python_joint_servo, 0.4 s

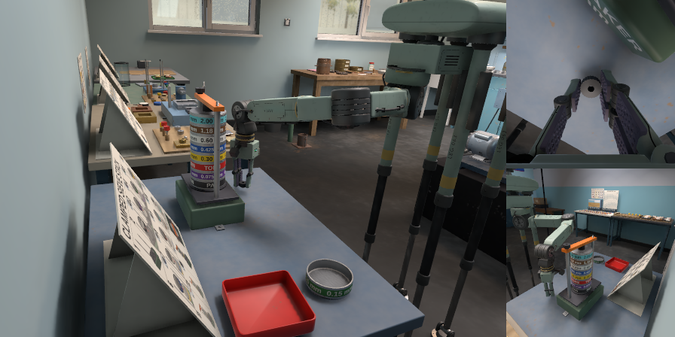R joints -31 95 101 101 87 78 -112, 708 -160 40, 0 0 -100, 67 -74 0, 26. Torso joints 617. Base. Camera 1114 875 525, -36 -86 -37, -93 37 5
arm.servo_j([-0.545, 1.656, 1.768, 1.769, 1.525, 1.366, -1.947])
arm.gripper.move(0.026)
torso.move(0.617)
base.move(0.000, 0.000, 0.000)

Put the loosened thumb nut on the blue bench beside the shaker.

arm.servo_j([-0.539, 1.630, 1.797, 1.761, 1.556, 1.340, -1.888])
arm.gripper.move(0.024)
